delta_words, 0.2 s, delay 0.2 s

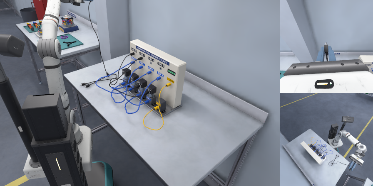R -313 286 1420, 71 23 67, 69 -1 -73, 13. Base. Camera 811, 0 58 81, 100 0 0

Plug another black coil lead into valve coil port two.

R right 2 up 18 away 5 tipaway 2 ccw 4 tipright 1 close 12 B500500500
